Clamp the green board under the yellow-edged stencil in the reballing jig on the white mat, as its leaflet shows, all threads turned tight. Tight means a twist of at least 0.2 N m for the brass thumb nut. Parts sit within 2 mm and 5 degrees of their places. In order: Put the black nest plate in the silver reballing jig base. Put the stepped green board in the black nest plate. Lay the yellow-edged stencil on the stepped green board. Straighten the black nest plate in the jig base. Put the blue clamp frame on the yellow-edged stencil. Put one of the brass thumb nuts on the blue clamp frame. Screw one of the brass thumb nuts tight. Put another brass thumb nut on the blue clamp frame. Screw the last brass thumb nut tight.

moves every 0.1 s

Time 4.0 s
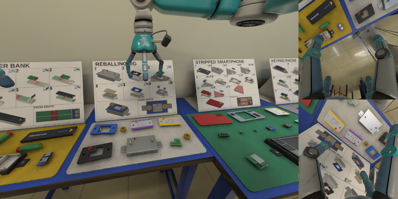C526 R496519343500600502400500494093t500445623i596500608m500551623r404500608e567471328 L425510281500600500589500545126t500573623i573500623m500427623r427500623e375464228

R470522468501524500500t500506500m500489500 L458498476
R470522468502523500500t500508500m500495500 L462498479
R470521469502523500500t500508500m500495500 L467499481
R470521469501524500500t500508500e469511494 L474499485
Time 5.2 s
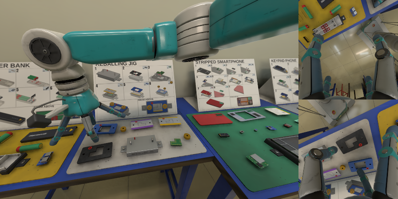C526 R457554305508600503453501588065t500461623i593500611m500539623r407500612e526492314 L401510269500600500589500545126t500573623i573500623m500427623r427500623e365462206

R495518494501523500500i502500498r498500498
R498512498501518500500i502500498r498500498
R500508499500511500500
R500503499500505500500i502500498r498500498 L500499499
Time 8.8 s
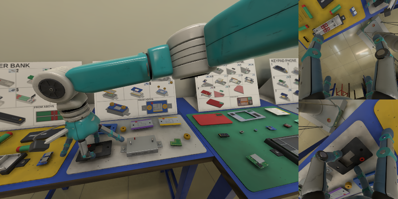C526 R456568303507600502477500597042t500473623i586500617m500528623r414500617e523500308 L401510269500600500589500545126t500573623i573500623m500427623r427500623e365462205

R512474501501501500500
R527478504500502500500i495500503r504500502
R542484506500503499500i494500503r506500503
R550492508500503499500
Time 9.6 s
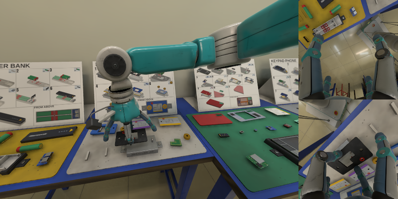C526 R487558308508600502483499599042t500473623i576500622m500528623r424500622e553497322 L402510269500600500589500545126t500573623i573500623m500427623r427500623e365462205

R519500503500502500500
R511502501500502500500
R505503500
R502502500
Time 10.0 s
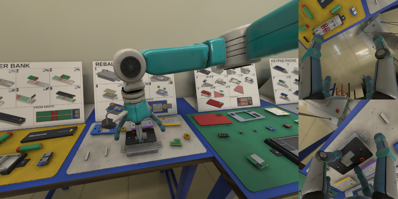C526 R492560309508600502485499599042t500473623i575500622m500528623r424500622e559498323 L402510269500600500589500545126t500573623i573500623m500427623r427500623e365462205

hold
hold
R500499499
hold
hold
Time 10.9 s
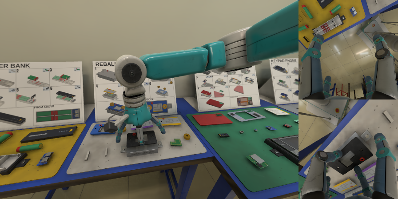C526 R493563309508600502485499599042t500473623i575500622m500528623r424500622e559499322 L402510269500600500589500545126t500573623i573500623m500427623r427500623e365462205

R500502499
R500501500
R500500499
hold
R501500499
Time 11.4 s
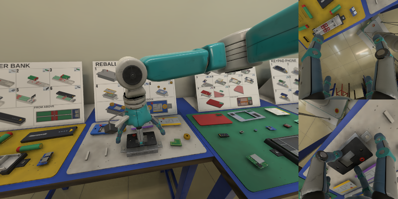C526 R493563309507600502485499599042t500473623i575500622m500528623r424500622e560500322 L402510269500600500589500545126t500573623i573500623m500427623r427500623e365462205

R500500500
R500500500
hold
R500499499
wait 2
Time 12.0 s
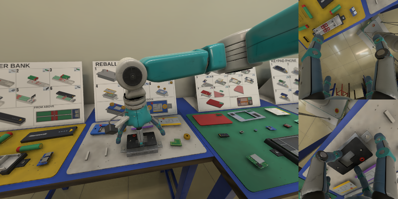C526 R493564309507600502485499599042t500473623i575500622m500528623r424500622e560500322 L402510269500600500589500545126t500573623i573500623m500427623r427500623e365462205

R501501499
R501502499
R501502500
R500502500
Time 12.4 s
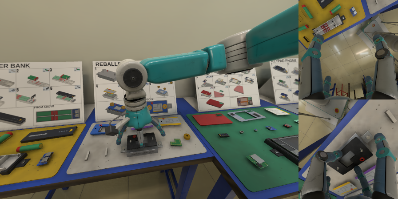C526 R493565309507600502485499599042t500473623i575500622m500528623r424500622e560501322 L402510269500600500589500545126t500573623i573500623m500427623r427500623e365462205

R500501499
R501500498
R501499499
R500499501
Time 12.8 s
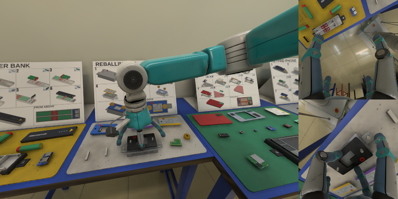C526 R493566309507600502485499599042t500474623i575500622m500529623r424500622e560501321 L402510269500600500589500545126t500573623i573500623m500427623r427500623e365462205

R500499500
R500499499
hold
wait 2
R501501499
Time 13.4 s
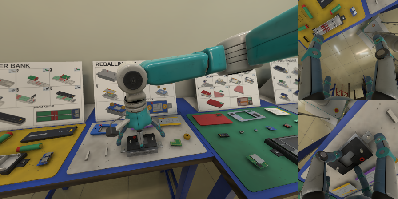C526 R493566309507600502485499599042t500474623i575500622m500528623r424500622e560501321 L402510269500600500589500545126t500573623i573500623m500427623r427500623e365462205

R501503499
R500503499
R500502499
R500501500
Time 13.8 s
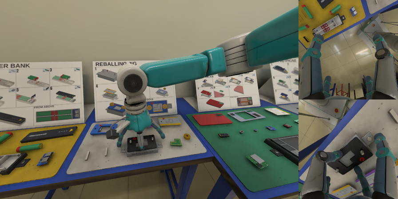C526 R493568309507600502485499599042t500474623i575500622m500528623r424500622e560502321 L402510269500600500589500545126t500573623i573500623m500427623r427500623e365462205

R501501500
hold
hold
R501499500t500507497i502500499m500488495r498500499
Rt500501499i510500495m500494498r490500495
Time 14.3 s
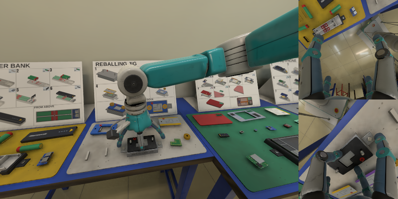C526 R493568309507600502485499599042t500473623i576500622m500528623r423500621e560502321 L402510269500600500589500545126t500573623i573500623m500427623r427500623e365462205

R501498499t500495500i515500491m500502500r486500492
R500496499t500494500i513500491m500505500r486500491
R500491499i510500493m500506500r490500493
R501487499i508500493m500504500r492500493
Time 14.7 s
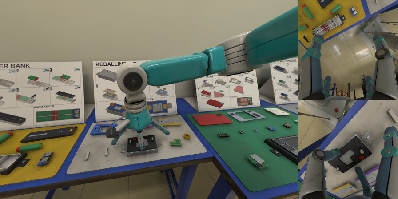C526 R493566309507600502485499599052t500467623i593500612m500533623r407500612e560502321 L402510269500600500589500545126t500573623i573500623m500427623r427500623e365462205

R506483500500501501500
R514482501499503501500
R527487502499504502500i503500497r497500497e530490504
R538493502499504503500i503500497
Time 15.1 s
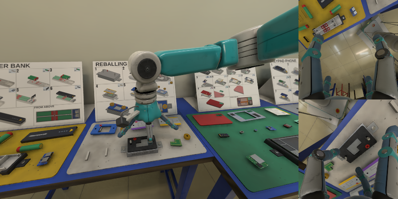C526 R501560310505600501489500599053t500467623i593500611m500533623r407500612e568498323 L401510269500600500589500545126t500573623i573500623m500427623r427500623e365462205

R544496503500504503500r497500497
R544498503500504503500
R539500503499504503500
R533502502499504503500
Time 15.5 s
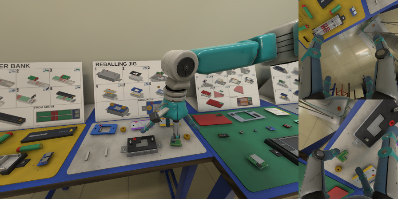C526 R519560312500600500496500600053t500467623i592500612m500533623r408500612e589495320 L402510269500600500589500545126t500573623i573500623m500427623r427500623e365462205

R525504501500504503500
R516504501500504503500
R508504500500503502500
R502505500500502501500
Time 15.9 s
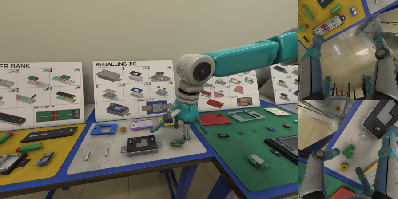C526 R525563312496600500501500600053t500467623i592500612m500533623r408500612e598494317 L402510269500600500589500545126t500573623i573500623m500427623r427500623e365462205

hold
hold
hold
R502506500500502503500t500504500m500495500
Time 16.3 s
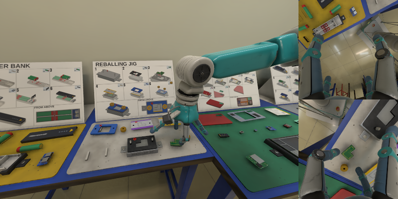C526 R525564312495600500502500600053t500467623i592500612m500533623r408500612e598494317 L401510269500600500589500545126t500573623i573500623m500427623r427500623e365462205

R502514501500503506500
R502516501500502506500t500504500m500495500
R501514500500502504500t500501500m500498500
R501511500t500505499i503500498m500493498r497500497
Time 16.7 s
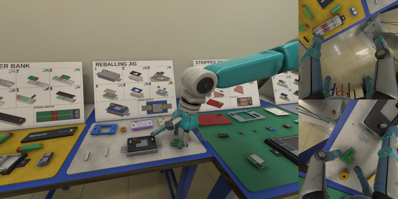C526 R525570313488599500505500600044t500471623i592500612m500528623r408500612e602498314 L402510269500600500589500545126t500573623i573500623m500427623r427500623e365462205

R500507500t500501500i504500497m500498500r496500496
R500503500t500504499i502500498m500494498r497500497
Rt500500501i502500498m500499500r496500496
Rt500504499i500500499m500495498r497500497
Rt500499501i503500497m500503502
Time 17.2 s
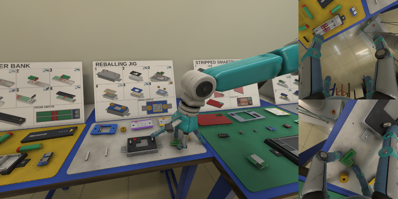C526 R525572313488599500505500600033t500476622i593500611m500522621r408500612e602499313 L402510269500600500589500545126t500573623i573500623m500427623r427500623e365462205

Rt500503501i503500497m500499502r496500496
R501498499t500510501m500491502
R501497499t500512500m500489500
Rt500504498i503500497m500493497
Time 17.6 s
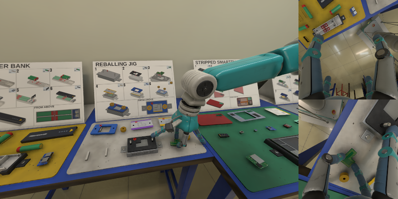C526 R526572313488599500505500600022t500483624i593500612m500518624r408500612e602499313 L402510269500600500589500545126t500573623i573500623m500427623r427500623e365462205

Rt500504497i501500499m500491495r498500498
Rt500507497i499500501m500489495r499500500
Ri498500502m500490497r501500501
Rt500508497i497500502m500489496r502500502
Rt500509496i497500503m500488494r504500503
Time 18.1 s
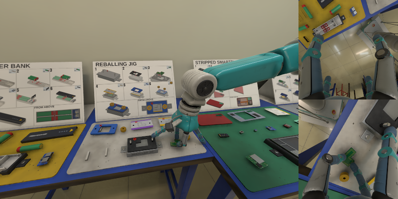C526 R526572313488599500505500600017t500485623i590500614m500515623r409500613e602498313 L402510269500600500589500545126t500573623i573500623m500427623r427500623e365462206

Ri496500503m500487494r505500503
Ri496500503r504500503
R500498499r505500503
R500495499r505500503
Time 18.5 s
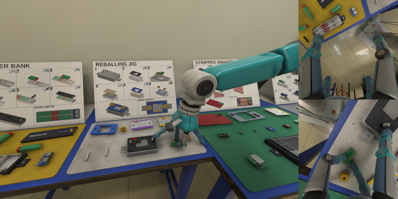C526 R526572313488599500505500600017t500485623i586500617m500515623r414500616e602498313 L402510269500600500589500545126t500573623i573500623m500427623r427500623e365462206

R500490500
R500485500m500487493r503500502
R497479499500498500500r503500502e498487506
R491476498500497500500
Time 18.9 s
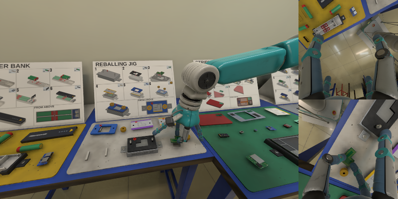C526 R525566313488599500504500600017t500485623i585500617m500515623r419500620e602495315 L402510269500600500589500545126t500573623i573500623m500427623r427500623e365462206

R476478497500496500500r501500500
R462484496500495500500
R455492496500495500500
R455498495500494500500r502500501
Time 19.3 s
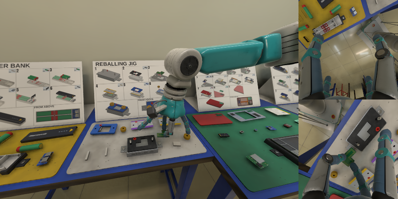C526 R513559312488599499498500600017t500485623i585500617m500515623r421500620e588496320 L402510269500600500589500545126t500573623i573500623m500427623r427500623e365462205

R460504495500494500500
R467509496501495500500
R479511497501495501500
R489511498500495501500
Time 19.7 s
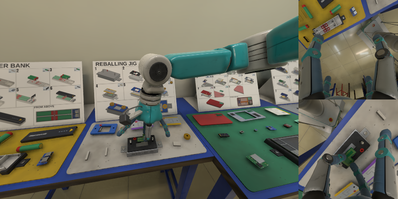C526 R496562310488599499489500599017t500485623i585500617m500515623r422500621e574501321 L401510269500600500589500545126t500573623i573500623m500427623r427500623e365462205

R496510499500496500500
R500507499
hold
hold
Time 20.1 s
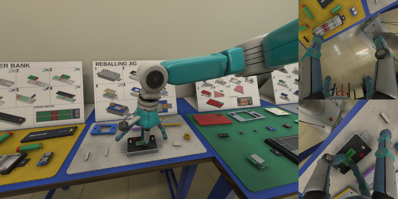C526 R495566310488599498485500599017t500485623i585500617m500515623r423500621e572503321 L402510269500600500589500545126t500573623i573500623m500427623r427500623e365462205

R500499500
hold
R500499499500500501500
R500499500503499503500
R500500502505499504500
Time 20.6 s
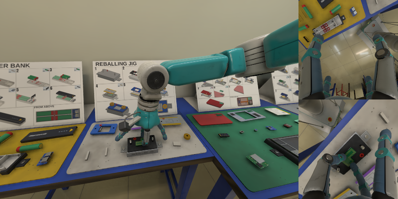C526 R495566310487599499485499599017t500485623i585500617m500515623r423500621e573503321 L402510269500600500589500545126t500573623i573500623m500427623r427500623e365462205

R501501501504500504500
R501501499503500502500
R502500498e502498501
R503499497
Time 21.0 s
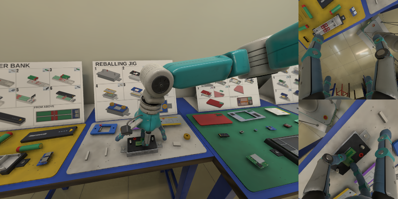C526 R495567310483598504485493599017t500485623i585500617m500515623r423500621e575503320 L401510269500600500589500545126t500573623i573500623m500427623r427500623e365462205

R502499498498500499500
R500500499496500497500
R499500500496500496500
R499500500497500497500
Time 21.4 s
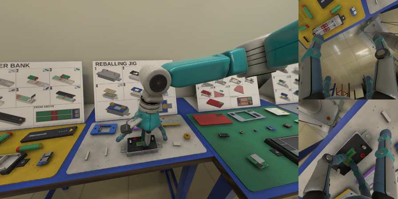C526 R495567310486599500485498599017t500485623i585500617m500515623r423500621e573503321 L401509269500600500589500545126t500573623i573500623m500427623r427500623e365462205

R499500501498500498500
hold
hold
hold
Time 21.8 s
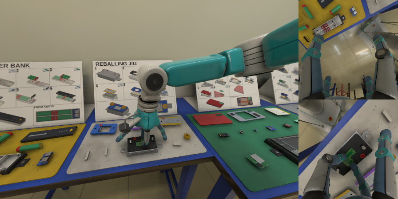C526 R495568310488599498485500599017t500485623i585500617m500515623r423500621e572503321 L402509269500600500589500545126t500573623i573500623m500427623r427500623e365462205

Rt500506497i501500500m500490495r499500499
Rt500494500i504500497m500504499r491500495
R500498500t500481500i506500495m500519500r486500491
R500496499t500477501i507500495m500525501r486500490
R501491499t500479500r489500492
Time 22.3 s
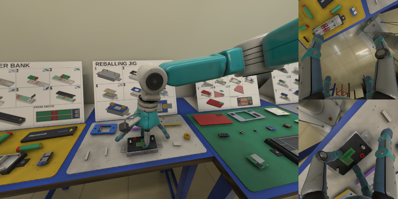C526 R495567310488599498485500599037t500473623i587500616m500524623r413500616e572502321 L402509269500600500589500545126t500573623i573500623m500427623r427500623e365462205

R501487500t500491500r493500494
R504483504500501499500t500498500i503500497
R510482511500502498500t500501500i503500497
R519486521500502498500i503500497r497500497
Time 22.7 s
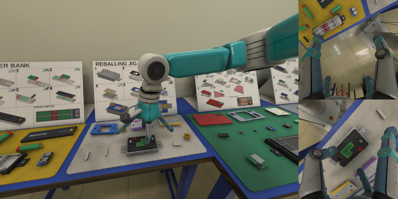C526 R496562312489599498486500599065t500460623i591500613m500539623r406500611e574498322 L402510269500600500589500545126t500573623i573500623m500427623r427500623e365462205

R526493529500502498500i506500495r497500497
R529497533500502498500
R530498534501502498500i506500495r497500497
R530498534501502498500i502500498e519486499
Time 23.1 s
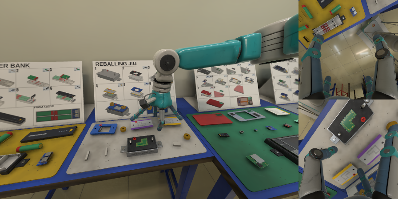C526 R507559325492600499489500599065t500461623i595500610m500539623r407500611e585494322 L402509269500600500589500545126t500573623i573500623m500427623r427500623e365462205

R529499533500503497500
R526501530500503497500
R522503525500502498500i502500498
R516505517501502498500
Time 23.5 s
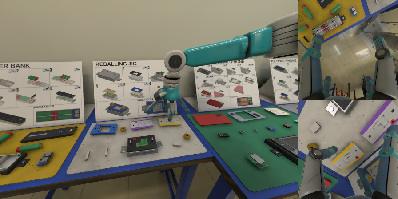C526 R521560340496600499493501600065t500461623i594500611m500539623r407500611e591490321 L401510269500600500589500545126t500573623i573500623m500427623r427500623e365462205

R510507510501502498500
R504507505500502498500
R501505501
hold
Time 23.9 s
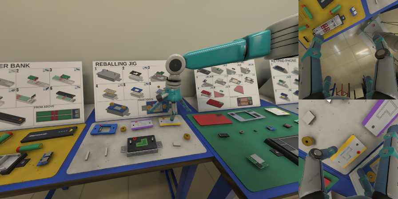C526 R523563343499600499495500600065t500461623i594500610m500539623r407500611e591491321 L402510269500600500589500545126t500573623i573500623m500427623r427500623e365462205

hold
R500499499
R500499499
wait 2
R501505500501499500500
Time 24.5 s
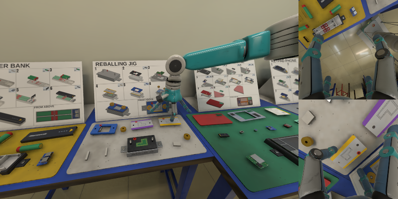C526 R523564343499600500495500600065t500461623i594500610m500539623r407500611e591491321 L402510269500600500589500545126t500573623i573500623m500427623r427500623e365462205

R502512500501498500500
R502515500501498500500
R501513500
R501510499500499500500
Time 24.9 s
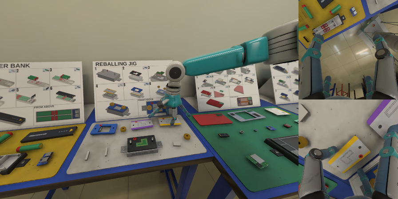C526 R524570343499600501493499600065t500461623i594500610m500539623r407500611e590494320 L402510269500600500589500545126t500573623i573500623m500427623r427500623e365462205

R500507499
hold
R501500500
hold
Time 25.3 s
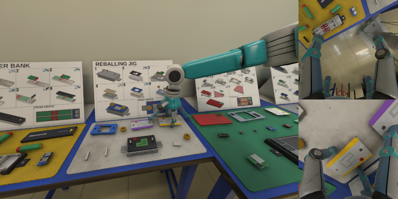C526 R524573343499600501492499600065t500461623i594500610m500539623r407500611e590496320 L402510269500600500589500545126t500573623i573500623m500427623r427500623e365462205

hold
Rt500504500i502500498m500496500r497500497
Rt500512500m500488500
Rt500512500m500488500
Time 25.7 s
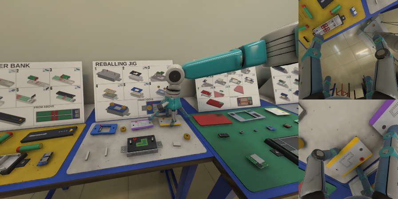C526 R524573343499600501492499600057t500465623i594500610m500535623r407500612e590496320 L402510269500600500589500545126t500573623i573500623m500427623r427500623e365462205

Rt500504500m500497500
Rt500503498i501500499m500494498r498500498
Ri499500501r499500500
R500499499t500505499i498500502m500493498r501500501
R500497499i498500502
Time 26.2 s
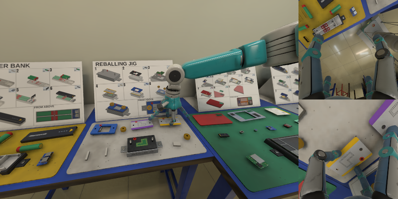C526 R524572343499600501492499600042t500472622i593500612m500528622r408500612e590495320 L402510269500600500589500545126t500573623i573500623m500427623r427500623e365462205

R500495499r502500501
R500490500i498500501
R500484499r501500501
R497478496i498500501r504500503
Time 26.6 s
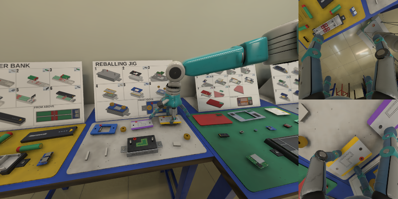C526 R524569343499600501492499600042t500472623i590500614m500528622r410500613e590494320 L402510269500600500589500545126t500573623i573500623m500427623r427500623e365462205

R493475491500499500500i496500503r504500503
R484478481i496500503r501500501
R474483470500498499500r501500500
R469490464r500500499e476502506
